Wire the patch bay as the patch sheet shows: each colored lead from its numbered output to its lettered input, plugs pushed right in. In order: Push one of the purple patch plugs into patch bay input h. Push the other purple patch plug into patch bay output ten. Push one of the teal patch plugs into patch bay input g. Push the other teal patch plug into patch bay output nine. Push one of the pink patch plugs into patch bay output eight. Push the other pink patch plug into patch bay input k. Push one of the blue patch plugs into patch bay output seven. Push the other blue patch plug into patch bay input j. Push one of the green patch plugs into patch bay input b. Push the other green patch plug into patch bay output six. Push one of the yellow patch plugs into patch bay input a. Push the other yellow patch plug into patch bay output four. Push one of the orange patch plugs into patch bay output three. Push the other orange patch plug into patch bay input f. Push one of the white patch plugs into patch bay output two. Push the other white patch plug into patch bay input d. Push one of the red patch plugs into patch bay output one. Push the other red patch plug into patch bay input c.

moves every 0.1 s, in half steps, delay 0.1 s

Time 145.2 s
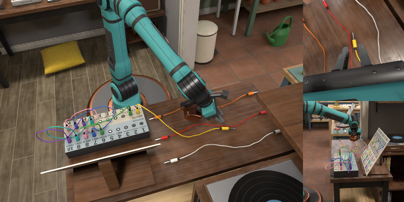C548 R558710414558581498496501400026

hold
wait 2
R498496504
R496494504
hold
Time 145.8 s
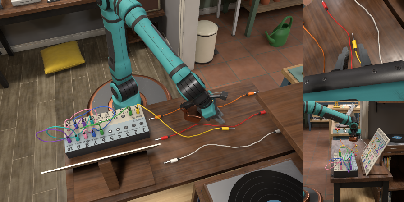C548 R558710414559581498496500400026

hold
R498498502
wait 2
R512524502500502500492
R524552499
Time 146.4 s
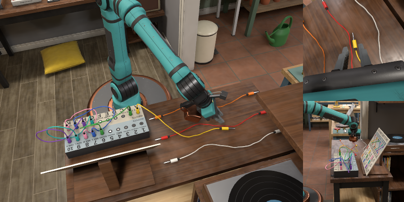C548 R559711414559581498496500400023

R530572499
R526572499
R514560501
R506546502
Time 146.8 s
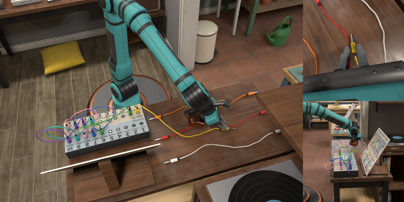C548 R564724414559581498495500400018

R500524502
hold
R498500502
R498502502500502500483
